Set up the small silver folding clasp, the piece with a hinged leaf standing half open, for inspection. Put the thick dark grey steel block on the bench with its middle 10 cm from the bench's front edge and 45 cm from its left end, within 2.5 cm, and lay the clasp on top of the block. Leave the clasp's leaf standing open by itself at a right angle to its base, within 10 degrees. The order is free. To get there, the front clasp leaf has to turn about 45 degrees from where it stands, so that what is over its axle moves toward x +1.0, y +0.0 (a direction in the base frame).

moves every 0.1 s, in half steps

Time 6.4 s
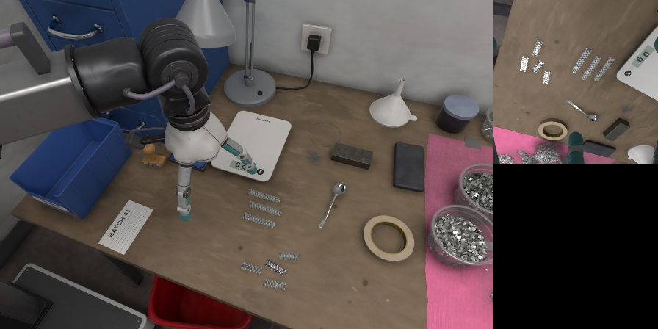C555 R475626331500600500537500593142t500418647i571541647m429541647e452564322

hold
R505500503500504498500t500504500i497498500m503498500
R514500509501512496500t500507500i494497500m506497500
R530500521502526491500t500510500i492495500m508495500
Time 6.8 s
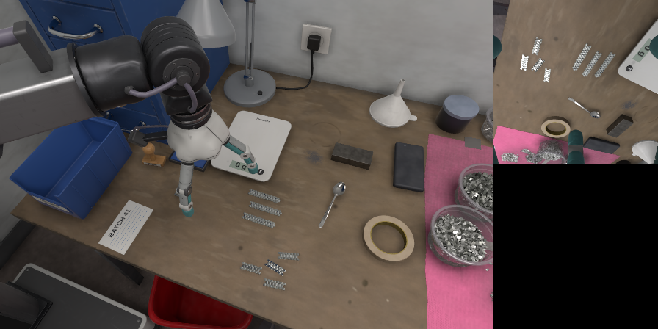C555 R477626333502600500542499591137t500424647i566538647m434538647e453564323

R549498531502540487500t500510500i491495500m509495500
R565498540504554481500t500509500i491495500m509495500
R575496549506562478500t500507500i491495500m509495500
R581492549510566478500t500505500i491495500m509495500
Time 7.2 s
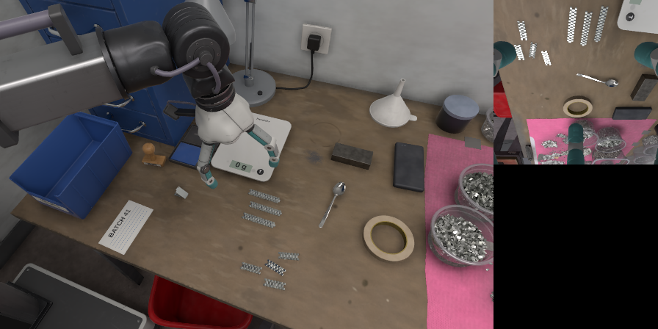C555 R491625341515599500573489567112t500435647i555532647m445532647e459565330

R585490549513568475500t500505500i491495500m509495500
R583488549515570475500t500506500i491495500m509495500
R581486549518568476500t500507500i491494500m509495500
R582482547522566475500t500508500i490494500m510494500
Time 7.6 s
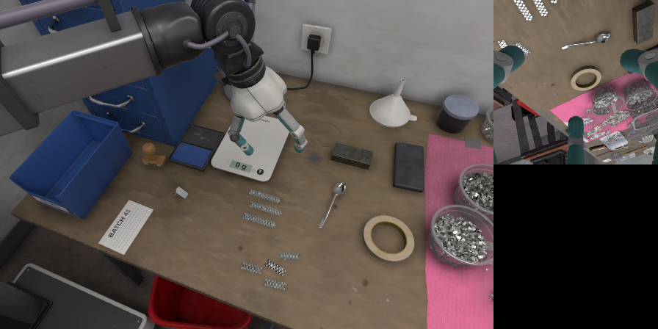C555 R510623352532595499592469522091t500443647i544525647m456526647e467565340

R582480543526566475500t500508500i490494500m510494500
R580478544528564474500t500508500i496498500m504498500
R580478544530564476500t500508500i496498500m504498500
R579476542534562475500t500508500
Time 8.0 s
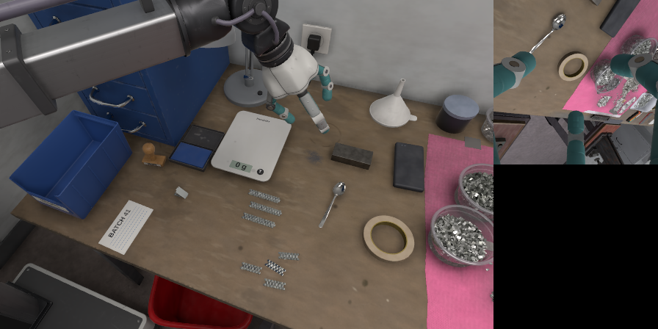C555 R527618361548588499584454472073t500453647i537522647m463522647e475564349

R577474540536560475500t500505500
R575472540538558474500t500505500
R575470540542558474500t500504499i494496499m506496499
R575468540544556475500t500502500i499500500m501499500
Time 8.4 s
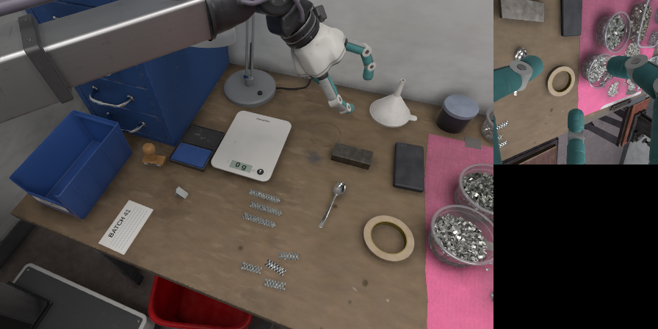C555 R544612370563578499554455428063t500459647i534519647m466519647e483564357

R573468539546552475500
R570468537546548475500m498501500
R564468534544544477500
R552472529537536481500
